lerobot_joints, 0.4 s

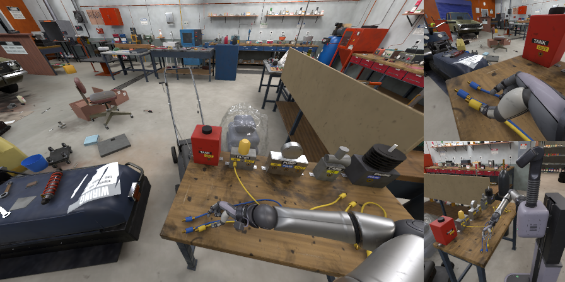R joints 85 84 60 138 44 11 -98, 346 -67 51, -14 73 -67, 98 18 -1, 15, tips 12 20 104, 12 59 105, 6 37 62, -8 34 56. Torso joints 771. Base. Camera 133 -21 614, 75 -17 -64, -22 -98 0
{"j1.pos": 85.1, "j2.pos": 84.2, "j3.pos": 59.8, "j4.pos": 138.0, "j5.pos": 44.1, "j6.pos": 11.3, "j7.pos": -97.9, "grip.pos": 18, "thumb_x.pos": 12.4, "thumb_y.pos": 20.4, "thumb_z.pos": 104.1, "index_x.pos": 12.4, "index_y.pos": 58.6, "index_z.pos": 105.4, "middle_x.pos": 5.6, "middle_y.pos": 36.7, "middle_z.pos": 62.3, "ring_x.pos": -8.5, "ring_y.pos": 33.9, "ring_z.pos": 55.5, "t1.pos": 770.7, "forward.pos": 0.0, "left.pos": 0.0, "turn_left.pos": 0.0}

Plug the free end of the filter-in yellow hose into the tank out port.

{"j1.pos": 65.2, "j2.pos": 76.5, "j3.pos": 73.4, "j4.pos": 135.9, "j5.pos": 10.8, "j6.pos": 15.4, "j7.pos": -68.1, "grip.pos": 18, "thumb_x.pos": 12.1, "thumb_y.pos": 20.2, "thumb_z.pos": 104.1, "index_x.pos": 12.4, "index_y.pos": 58.2, "index_z.pos": 105.4, "middle_x.pos": 5.6, "middle_y.pos": 36.9, "middle_z.pos": 62.2, "ring_x.pos": -8.5, "ring_y.pos": 34.0, "ring_z.pos": 54.8, "t1.pos": 770.7, "forward.pos": 0.0, "left.pos": 0.0, "turn_left.pos": 0.0}
